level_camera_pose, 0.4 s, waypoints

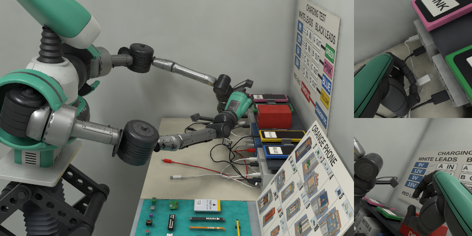R 224 526 1472, 46 40 80, 29 -91 29, 7, tips 17 31 106, 18 63 107, 6 43 74, -10 40 66, -21 39 60. L 226 684 1658, 26 96 -13, -2 -13 -99, 0, tips 17 -38 107, 19 -52 108, 7 -45 62, -10 -43 55, -22 -42 50. Base. Camera 714, -1 36 93, 100 2 0
R556632618546540580529409529007t500500500i500500500m500500500r500500500l500500500 L556671664526596487498487401000t500500500i500500500m500500500r500500500l500500500 B500500500

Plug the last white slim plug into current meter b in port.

Ri500500501 L558671664524596483497484401000t501489494i502510493l501500501
